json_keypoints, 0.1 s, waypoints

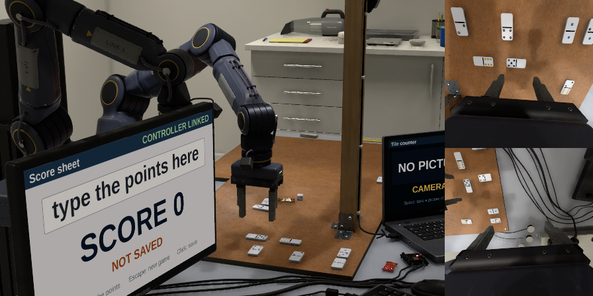R 445 -292 199, 0 0 -100, 0 -100 0, 110. L 542 -73 52, 0 0 -100, -100 3 0, 62. Camera 1062 -1604 647, -35 90 -26, 93 36 -2
{"right": {"points": [445.7, -292.1, 318.8, 445.4, -226.9, 198.9, 445.4, -356.9, 198.7]}, "left": {"points": [542.6, -72.7, 172.2, 501.5, -71.5, 52.2, 583.4, -74.0, 52.1]}}

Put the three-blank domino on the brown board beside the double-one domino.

{"right": {"points": [445.4, -291.4, 319.0, 445.3, -226.3, 199.0, 445.3, -356.3, 199.0]}, "left": {"points": [530.0, -21.6, 181.4, 489.0, -22.0, 61.5, 570.7, -21.8, 61.4]}}
